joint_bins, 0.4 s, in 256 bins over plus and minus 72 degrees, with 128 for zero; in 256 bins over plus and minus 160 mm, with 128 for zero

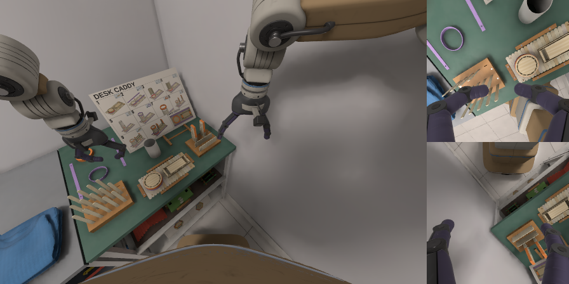R joints 125 3 -111 86 -74 35 82, 399 -93 267, 0 0 -100, 0 100 0, 126, tips 0 -74 146, 0 74 147. L joints 127 47 -126 119 -73 12 -100, 360 346 194, 6 5 -100, 22 -97 -4, 34, tips 0 30 131, 0 -20 131. Torso joints 525. Base. Head 0 49. Camera 98 2 590, 65 0 -76, 0 -100 0

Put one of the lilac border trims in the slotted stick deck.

128 128 128 128 128 128 128 255 128 128 128 128 128 128 125 137 121 123 130 119 122 44 128 121 128 128 130 128 128 128 128 128 128 128
